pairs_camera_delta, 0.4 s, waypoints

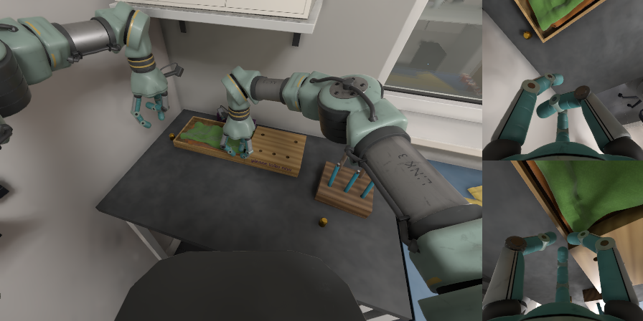R -6 -28 716, 0 68 73, 98 -13 13, 19, tips 0 -19 145, 15 9 144, -14 8 144. L -239 -128 639, 0 68 74, 95 24 -22, 35, tips 0 -28 102, 7 -4 147, -36 -20 146. Base. Head -1 47. Camera 565, 0 -67 -74

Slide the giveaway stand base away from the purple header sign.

R: position x=+0 y=+18 z=+19 rotation rx=+0.1 ry=+0.0 rz=-0.7 grip=+11 thumb thumb_x=+0 thumb_y=-5 thumb_z=+2 index index_x=+5 index_y=+3 index_z=+2 middle middle_x=-6 middle_y=+3 middle_z=+2 | L: position x=+0 y=+0 z=+0 grip=-1 thumb thumb_x=+0 thumb_y=+0 thumb_z=-1 index index_x=+0 index_y=+0 index_z=+0 middle middle_x=+0 middle_y=-1 middle_z=+1 | base forward=+0 left=+1 turn_left=+0.0
